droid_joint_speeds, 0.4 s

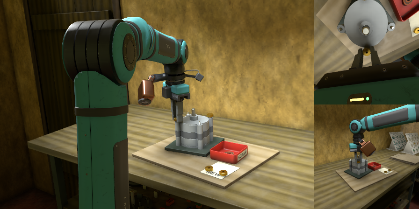R joints -16 5 98 0 77 -131, 680 179 125, 0 0 -100, -55 -84 0, 22. Camera -375 -445 509, 80 54 -26, 54 -84 -7

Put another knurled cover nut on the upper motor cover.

[0.00, -0.01, 0.01, 0.00, 0.00, 2.08, 1.00]
